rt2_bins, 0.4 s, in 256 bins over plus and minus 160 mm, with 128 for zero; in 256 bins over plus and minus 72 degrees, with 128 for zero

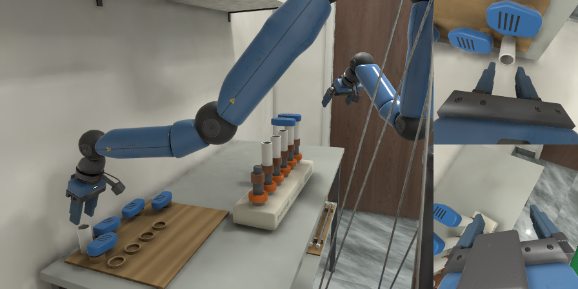R 489 -398 314, 65 -29 -71, -40 -91 0, 94. L 549 617 119, 32 19 -93, -50 87 0, 41. Base. Camera -384 794 542, 80 -54 -27, -57 -82 -5

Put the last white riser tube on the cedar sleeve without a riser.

0 128 128 128 128 128 128 0 129 128 106 128 128 128 143 128 128 128
